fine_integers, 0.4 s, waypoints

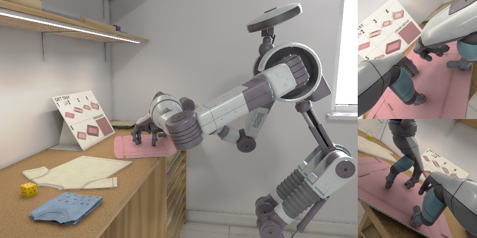R 715 -146 35, 34 15 -93, 86 36 37, 24, tips 24 27 133, 25 89 135, 8 55 93. L 735 -50 23, 0 0 -100, -94 34 0, 71, tips 21 -12 153, 30 -104 154, 6 -104 154. Base. Camera 310 1510 428, 16 -97 -17, -99 -16 0
71550,-14622,3517,16000,24162,4644,2411,2418,2741,13314,2492,8906,13507,832,5478,9305,73485,-4990,2272,-18085,25651,-21,7111,2144,-1214,15315,2971,-10374,15441,609,-10355,15427,0,0,0

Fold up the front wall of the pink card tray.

71158,-14822,3771,16012,24168,4644,2090,2419,3091,13314,2542,8556,13507,830,5477,9294,73614,-4978,2300,-18026,25710,44,7176,2123,-1251,15316,3044,-10770,15458,471,-10916,15517,0,-1,0
